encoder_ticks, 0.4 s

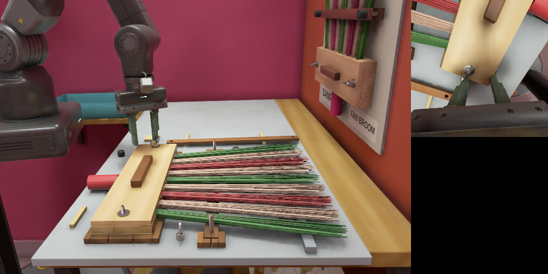R joints 19 42 114 -1 24 54, 370 -178 70, 0 0 -100, -96 -30 0, 39. Torso joints 508. Base. Camera 406 -969 349, 13 93 -34, 99 -15 -4
2265,2522,3348,2041,2323,2665,39,508,0,0,2048

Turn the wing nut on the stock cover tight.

2327,2540,3290,2047,2361,2597,40,508,0,0,2048
